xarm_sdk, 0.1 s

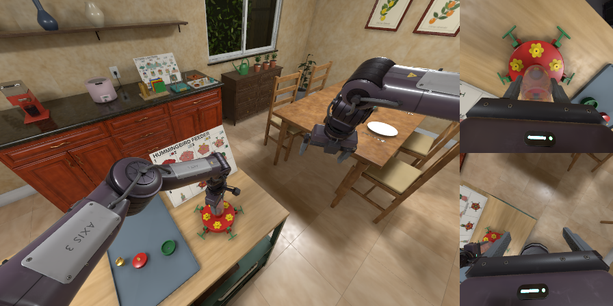R 550 -342 412, 27 -11 -96, -38 -92 -1, 110. L 573 17 105, 0 0 -100, -88 47 0, 57. Base. Camera 142 -9 804, 75 -5 -66, -7 -100 0
right.set_servo_cartesian([549.6, -342.3, 412.2, -179.6, -16.9, -22.7])
right.set_gripper_position(850)
left.set_servo_cartesian([572.6, 16.9, 105.4, 180.0, -0.2, -118.3])
left.set_gripper_position(440)
base.move(0.0, 0.0, 0.0)

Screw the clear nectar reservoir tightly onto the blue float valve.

right.set_servo_cartesian([549.3, -342.1, 412.6, -179.7, -17.0, -22.7])
left.set_servo_cartesian([573.1, 16.4, 106.2, 179.9, -0.2, -119.9])
left.set_gripper_position(525)
